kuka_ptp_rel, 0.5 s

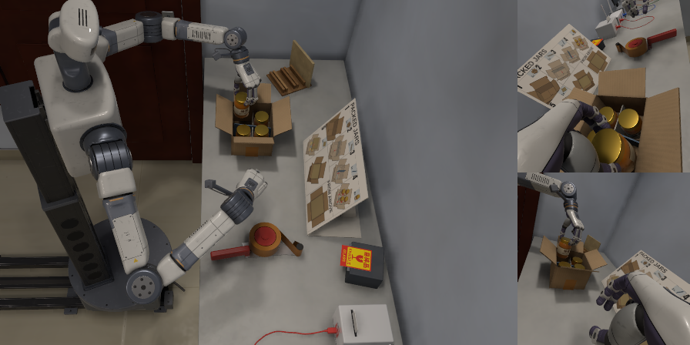R joints -8 54 15 121 91 -61 -16, 448 -284 222, 10 41 -91, 78 53 33, 31, tips 15 24 124, 24 70 126, 6 69 125, -10 41 66, -21 39 59. L joints 68 34 -66 78 96 -69 -32, 597 105 182, -15 -4 -99, -34 94 1, 46, tips 14 -12 125, 24 -73 126, 6 -74 126, -10 -43 56, -22 -41 51. Torso joints 748. Base. Camera 53 -1085 1550, 28 51 -81, 92 -39 7

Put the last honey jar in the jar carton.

R: PTP_REL {A1 0.07, A2 0.07, A3 0.02, A4 0.04, A5 0.02, A6 -0.04, A7 0.11}
L: PTP_REL {A1 -3.19, A2 -2.27, A3 -2.22, A4 -4.08, A5 -0.79, A6 4.34, A7 -3.75}
L: GRIP(31.1)
L: SET_thumb({thumb_x 1.3, thumb_y 0.3, thumb_z -0.8})
